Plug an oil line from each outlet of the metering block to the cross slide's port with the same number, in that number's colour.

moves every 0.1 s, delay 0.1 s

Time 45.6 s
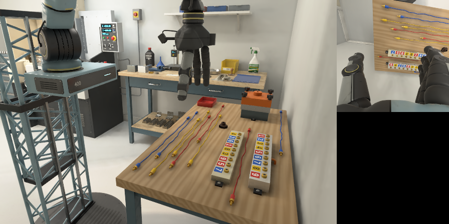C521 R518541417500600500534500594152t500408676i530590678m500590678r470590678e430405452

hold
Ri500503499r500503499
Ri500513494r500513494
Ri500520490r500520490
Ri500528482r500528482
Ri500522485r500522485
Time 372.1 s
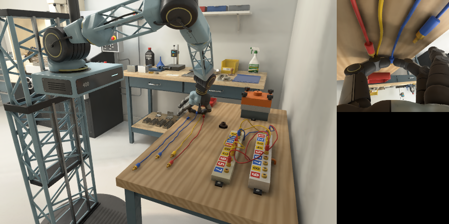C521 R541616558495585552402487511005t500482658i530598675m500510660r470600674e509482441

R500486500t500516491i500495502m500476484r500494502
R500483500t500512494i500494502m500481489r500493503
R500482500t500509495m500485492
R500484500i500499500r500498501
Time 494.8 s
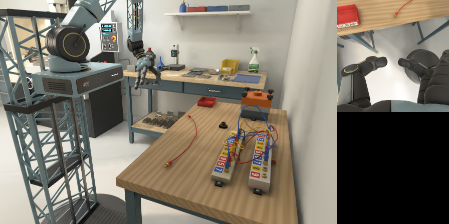C521 R478580591544582464437500423025t500474658i530624657m500523660r470625657e455426554

R502500498 B500500504
R501500498 B500500505
R502500497500501500500 B500500505
R503499496 B500500506
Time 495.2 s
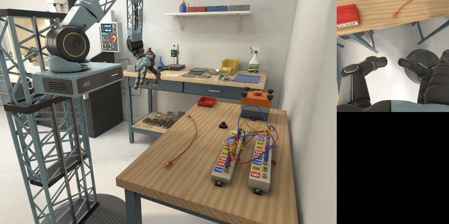C521 R478580592544582464437500422025t500474658i530624657m500523660r470625657e454426555

R504499496500501500500 B500500506
R504500496 B500500507
R504500496500501500500 B500500508
R504500496500502500500 B500500508
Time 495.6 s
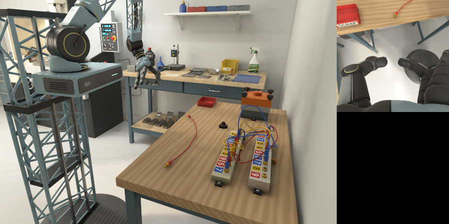C521 R478580592545582464437500422025t500474658i530624657m500523660r470625657e454426555

R505500495 B500500508
R506500494500502500500 B500500509
R506499494 B500500509
R505499495500501500500 B500500510
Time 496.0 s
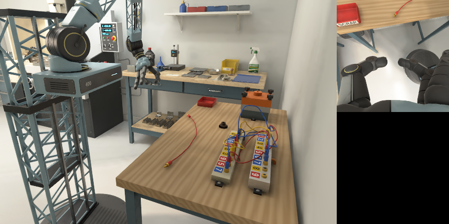C521 R477580592544582464437500422025t500474658i530624657m500523660r470625657e453426556

R506500494500502500500 B500500510
R506500493 B500500511
R507500493500502500500 B500500511
R507499493500502499500 B500500512
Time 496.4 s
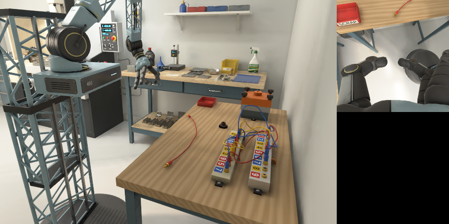C521 R477580593545582464438500422025t500474658i530624657m500523660r470625657e453426556

R507499493500502499500 B500500512
R507500493500502500500 B500500513
R508500492500503500500 B500500513
R509500492500503500500 B500500514
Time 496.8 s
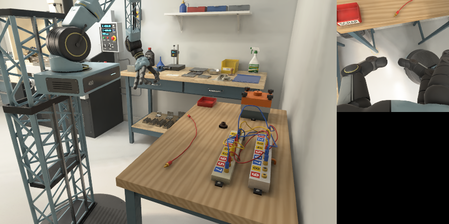C521 R476580593545582464438500421025t500474658i530624657m500523660r470625657e451425558

R509500491500502500500 B500500514
R509499491500502500500 B500500515
R510499491500503500500 B500500515
R510500491500503500500 B500500515
